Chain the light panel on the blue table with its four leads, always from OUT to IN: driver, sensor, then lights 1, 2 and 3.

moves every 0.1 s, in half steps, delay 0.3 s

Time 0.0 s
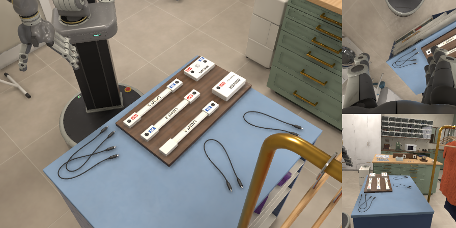C551 R386703471500600500599500517152t500408676i530590678m500590678r470590678e380613568

hold
B502500504
B507500513
B513500526
B519501539
R503500499 B525501551
R504500500 B529502559
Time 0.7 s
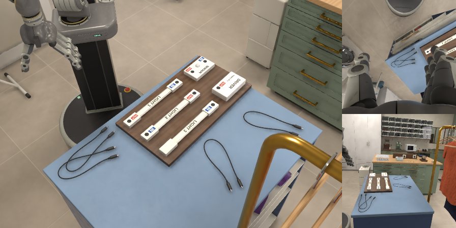C551 R389702470500600500598500519152t500408676i530590678m500590678r470590678e381613567

B533502566
B535502570
B536502572
B536503574
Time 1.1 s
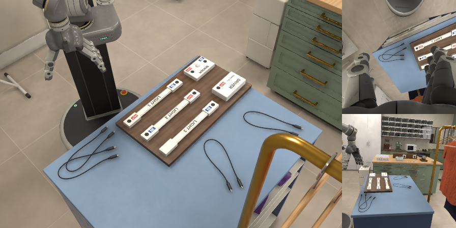C551 R410703463500600500595500533152t500408676i530590678m500590678r470590678e388613557

B536503572
B533502565
B529502557
B525502551
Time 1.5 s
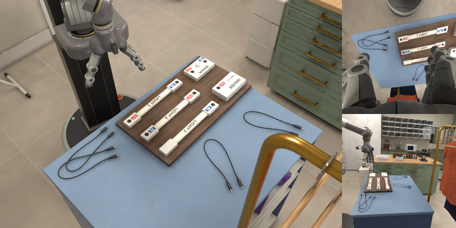C551 R449703458500600500583500556152t500408676i530590678m500590678r470590678e402613545

B520501540
B514501527
B508501515
R494498499
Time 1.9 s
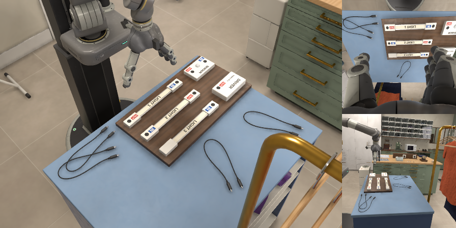C551 R475703461500600500572500569152t500408676i530590678m500590678r470590678e415613538

R496500498
hold
hold
B500500500
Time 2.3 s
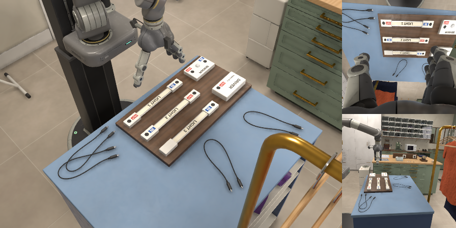C551 R481703461500600500570500572152t500408676i530590678m500590678r470590678e419613536

Ri500505498r500505498
Ri500516492r500516492
Ri500522488r500522488
Ri500523486r500523486
Ri500516489r500516489
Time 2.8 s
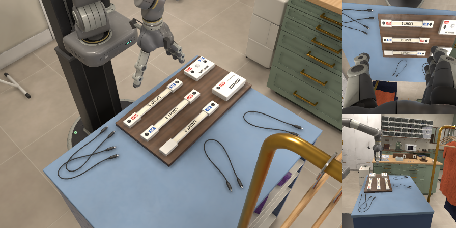C551 R481703461500600500570500572152t500408676i530591678m500590678r470591678e419613536

Ri500513490r500513490
Ri500509493r500509493
hold
Rt500503500m500497500
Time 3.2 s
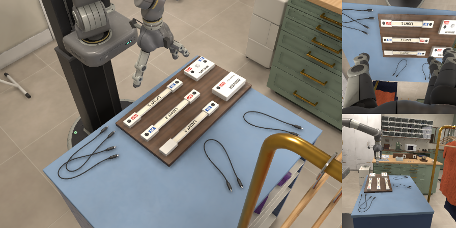C551 R481703461500600500570500572152t500407676i530616664m500590678r470616664e419613536

R502502496t500512500m500489500
R506506492m500488500
R509508489499502497500t500510499m500489499
R509510489t500508499m500490499
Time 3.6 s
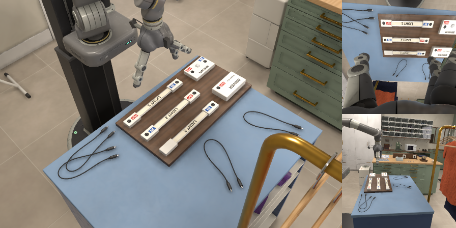C551 R481703461500600500570500572152t500407676i530625657m500590678r470625657e419613536

R513514484497504497500t500507500m500489500
R521520476497506497500t500507500m500488500
R525524472497504497500t500507500m500488500
R527524468496504494500t500507500m500488500
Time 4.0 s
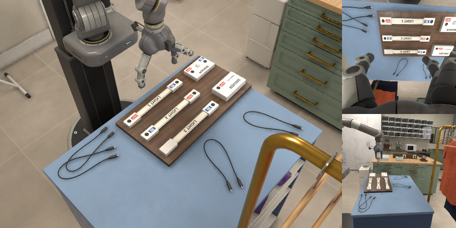C551 R482704459501600499570500571129t500421676i530625657m500574678r470625657e420614534

R528526466496506494500t500508500m500488500
R531530463494508493500t500508499m500488500
R535532459494508493500t500509499m500488496
R534532460494508493500t500509500m500488491
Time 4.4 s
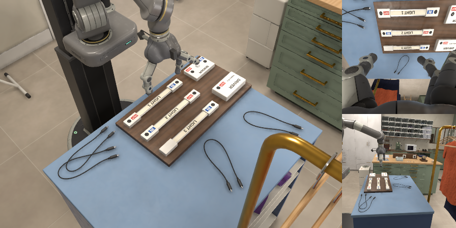C551 R488709453504600497573499568107t500429676i530625657m500560678r470625657e423615528

R533534460493508491500t500510500m500487484
R533534460493508491500t500510500m500488486
R533532460492510492500t500510500m500489491
R535532459492510492500t500511494m500490497
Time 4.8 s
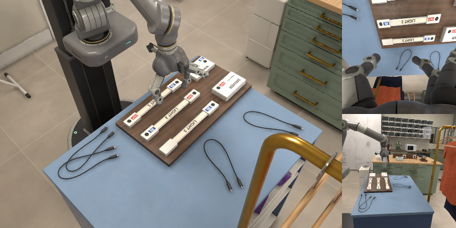C551 R494716446507600494577498564085t500437676i530625657m500546676r470625657e428618520

R536532461492508492500t500512489m500489499
R534532460492508492500t500512485m500495500
R534532460492508492500t500513487m500495500
R535534459492510492500t500510492
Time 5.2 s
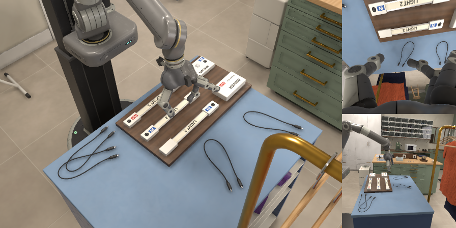C551 R503724435513599488581496558056t500450675i530625657m500529660r470625657e433622513

R535534459492510492500t500508496
R534532460492508492500t500506499
R534532460492508492500t500505500
R534532460492510494500t500502501
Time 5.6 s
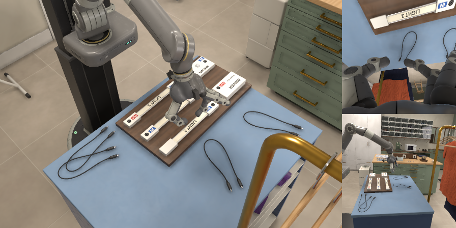C551 R511731426517597483585495552032t500466659i530625657m500522660r470625657e439627506

R534534460492510494500t500504499i500498502m500494497r500498502
R534534460492508494500t500502500i500499500m500501500r500499500
R535532459490508493500t500503499i500499500m500496499r500499500
R535532459491510492500t500507497i500497502m500491496r500497502
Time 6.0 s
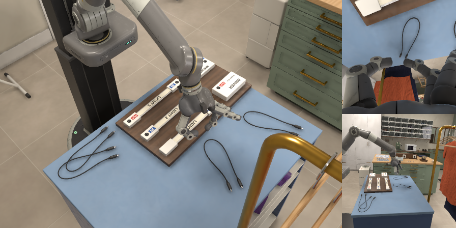C551 R518738418520596478588493547026t500472657i530625657m500521660r470625657e445633500

R534532460492510492500t500501500i500503497m500500501r500503497
R534532460492508494500t500501501i500503497m500505502r500503497
R534534462493508497500i500503497r500503497
R533534464493508497500
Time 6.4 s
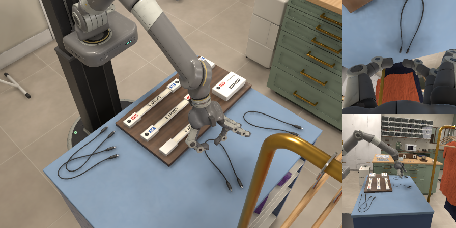C551 R527746408522593470591491540017t500476657i530619662m500516658r470619662e452641495

R530534465493506495500i500504497r500504497
R528532466493506495500
R523530471493504497500
R520528478494504498500i500505496r500505496
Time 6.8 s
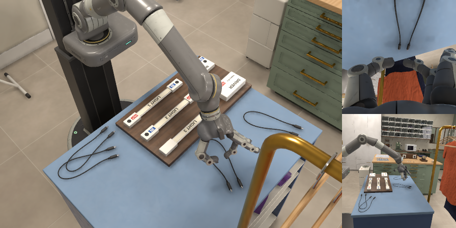C551 R534753400522591465593491535020t500476658i530616664m500520660r470616664e459650491

R516526483i500505495r500505495
R513522484497502497500i500504496r500504496
R509518489
R504514495
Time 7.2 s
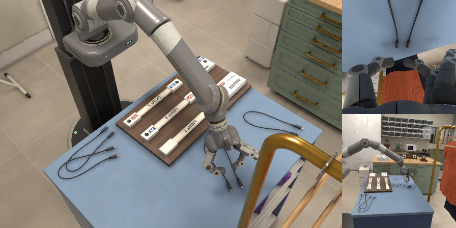C551 R541761393523589460594489531021t500476658i530621661m500521660r470621661e465659488

R501508498
R501508498
hold
R500502500
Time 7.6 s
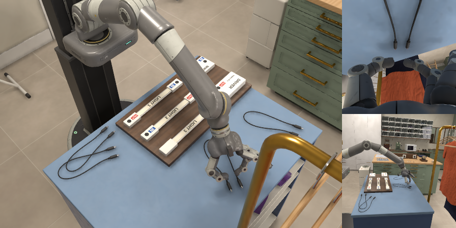C551 R543765390524588459595488530021t500476658i530625657m500521660r470625657e467663486

hold
hold
R497512503
R495526507
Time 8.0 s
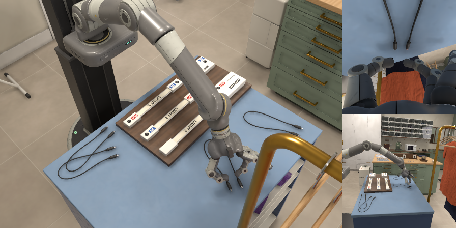C551 R543766390524588459595488530021t500476658i530625657m500521660r470625657e467664486

R493540506499500502500
R493546506
R495536502
R498520499
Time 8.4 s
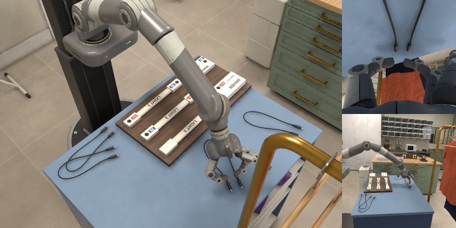C551 R542769391524588459595488530021t500476658i530625657m500521660r470625657e467664486

hold
R500502500
hold
hold
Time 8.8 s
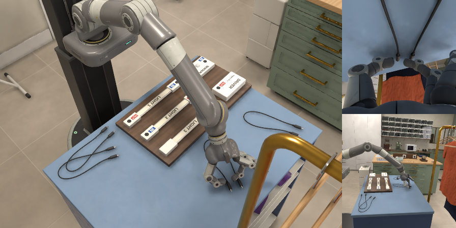C551 R541777391523588458595489530021t500476658i530625657m500521660r470625657e469668485

R501502498
R501506498
R500510500
R500510500
R500512500
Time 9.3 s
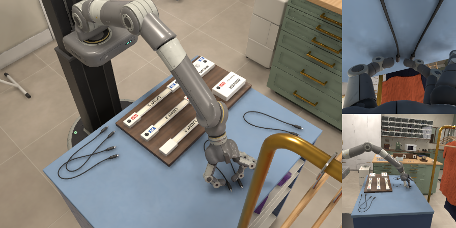C551 R541777391523588458595489530021t500476658i530625657m500521660r470625657e469668485

R500512500
R499512502
R499514502
R500500500t500500501
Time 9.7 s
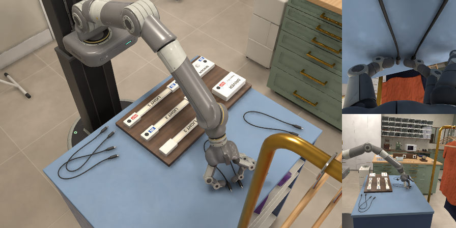C551 R541780391524588458595489530021t500476658i530625657m500521660r470625657e469669484

hold
hold
hold
hold
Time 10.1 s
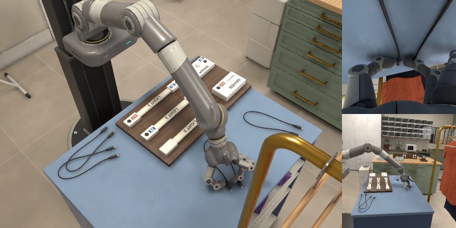C551 R541780391523588458595489531020t500477657i530625657m500521660r470625657e469670484

hold
R499504502
R499508502t500504501m500496500
Rt500504500m500495500
Rm500495500
Rt500503501m500495500
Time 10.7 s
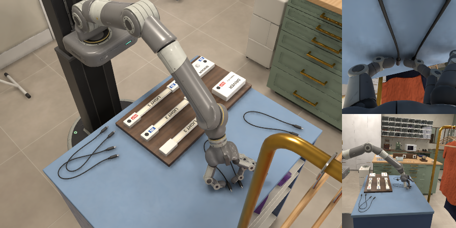C551 R541780391523588458595489531020t500477657i530625657m500521660r470625657e469670484

Rt500503501m500495500
Rm500495500
Rt500503501m500495500
Rt500503500m500501500
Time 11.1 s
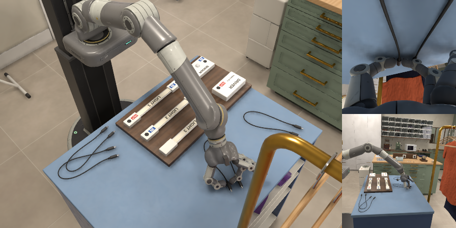C551 R541780391523588458595489530011t500481657i530625657m500516660r470625657e469670484

Rt500499500m500499499
Rt500501499i500497502m500495497r500497502
Rt500501499i500496504m500493497r500496504
R502506501i500496504m500495498r500496504
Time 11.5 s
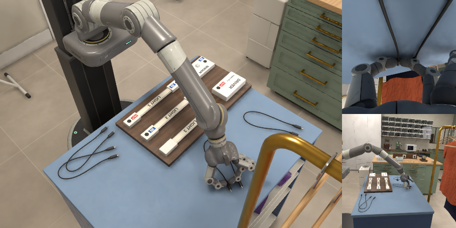C551 R541780391523588458595489531005t500483658i530625657m500512661r470625657e469670484

Rt500502499i500496504m500494497r500496504
Rt500503499i500497502r500497502
Rt500504499i500499501m500493497r500499501
hold
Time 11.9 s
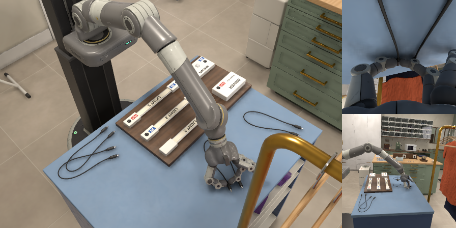C551 R541780391523588458595489531005t500483657i530622659m500511660r470622659e469670484

Rt500505498i500501499m500491496r500502498
R502508501
Rt500506498i500499500m500490495r500499500
Rt500507497i500497502m500489494r500496503
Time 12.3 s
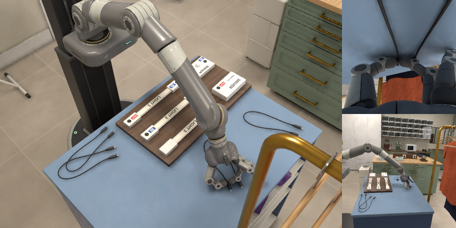C551 R541780391524588458595489531005t500483657i530619662m500511660r470618663e469670484

Ri500495504m500488494r500494504
Ri500494504m500487493r500495504
hold
Rt500509496i500495504m500486492r500497502
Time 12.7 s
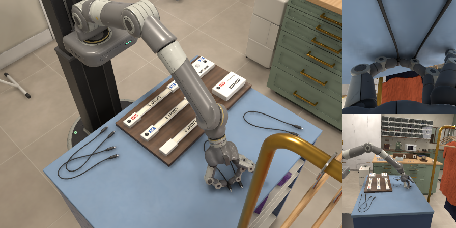C551 R541780391524588458595489530004t500483657i530618662m500511660r470618663e469670484

Ri500494504m500486491
hold
R500510500t500510495m500484490r500499501
Ri500494504m500483490r500498501
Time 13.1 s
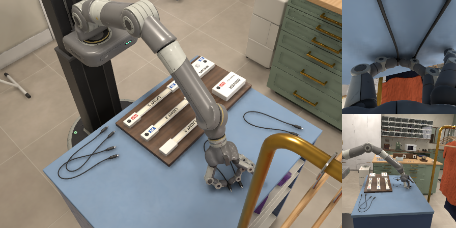C551 R541780391524588458595489530004t500483657i530616664m500511660r470612667e469670484

hold
Rt500511494i500494504m500482488r500498501
hold
Rt500512493i500493505m500481487r500498501
hold
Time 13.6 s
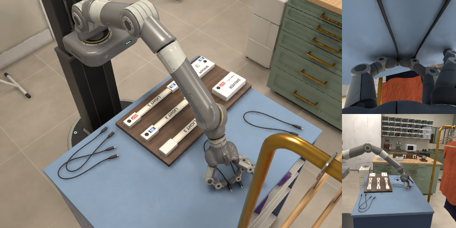C551 R541780391524588458595488530004t500483657i530614665m500511660r470608669e469670484

Rt500513493m500479486r500498501
Ri500492505r500498501
R500504500t500514492m500478485
R500492500
R500470500501502503500i500492505m500477484r500498502
R499442502503502503500t500515491i500493505m500476483
R502414501507502505500i500494504r500496502
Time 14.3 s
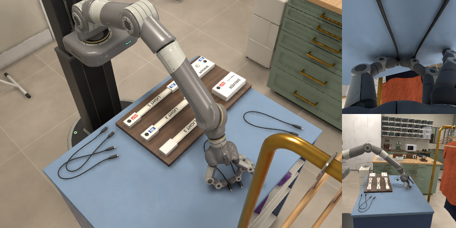C551 R542780391525588459594488530004t500483658i530613666m500511660r470605670e469670484

R499396502511504505500t500516490i500493504m500475482r500495502
R497384503513504506500i500495502m500474482r500496502
R493380506515504506500i500497501m500474481r500498501
R487382516517506507500t500517489m500473480
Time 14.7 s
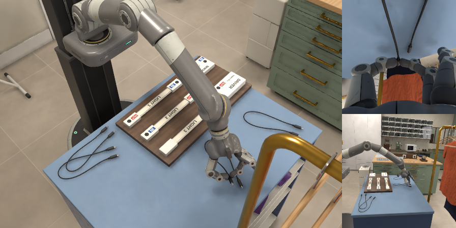C551 R541766391522590462595489528004t500483658i530604672m500511660r470602673e467665485

R480384526517506505500i500499500
R472388536517506505500t500518488m500472479
R465390541517506505500
R463394545515506504500t500519488i500499501m500471478r500499501
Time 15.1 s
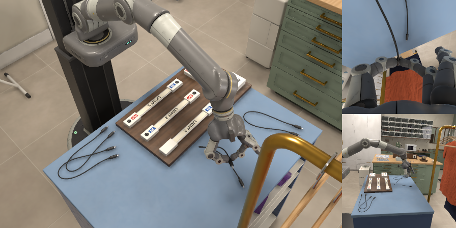C551 R539740394516594471597490524004t500483658i530599674m500511660r470599674e464659487

R459396550515504506500
R456400557515504506500t500519487i500498501m500470477r500498501
R455402559515506504500t500520486i500498501m500469475r500497501
R453404558517506505500
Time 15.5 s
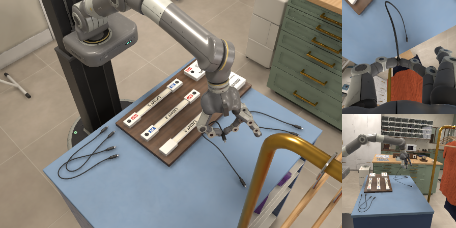C551 R531716404513597481598491519004t500484658i530598674m500511660r470599674e459649491

R453406558517506505500
R459418559517506505500i500498501r500499501
R467432557517506505500
R476450555520506504500
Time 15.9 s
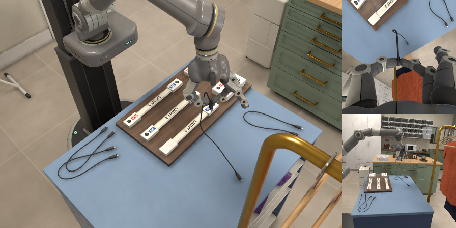C551 R521694417509599491599492514004t500484658i530596675m500511661r470596676e453640498

R485466555522506505500
R494484554524506504500
R502500551526506505500
R512518549526506505500
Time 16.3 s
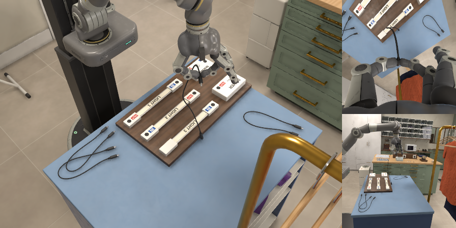C551 R515681430507600504599493509004t500484658i530595676m500511661r470595676e450635502

R521536546529506504500
R530552546532508503500t500519487m500470477r500499500
R538564543534508502500
R546580544534508502500t500517488i500499501m500472479r500499500
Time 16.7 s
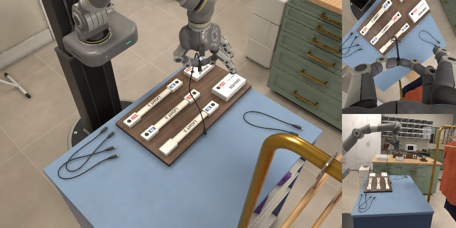C551 R516681440505598519600495504004t500484658i530595676m500511661r470595677e451636501

R551590544535508500500t500515490m500475482r500499500
R551594548535508500500t500517488i500499500m500472479
R550596550536508498500t500519487m500470477r500501500
R549594554534508497500t500520486m500469475
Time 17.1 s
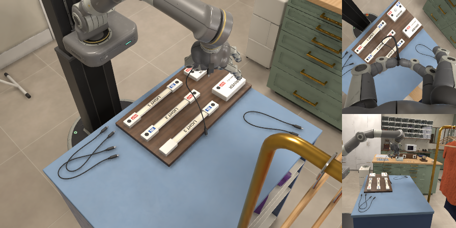C551 R525697452505589545600497496004t500484658i530595676m500511661r470594677e456644495

R543592558532510496500i500501500
R534588567532510496500e520524498
R524586576530508496500
R514582584528508495500
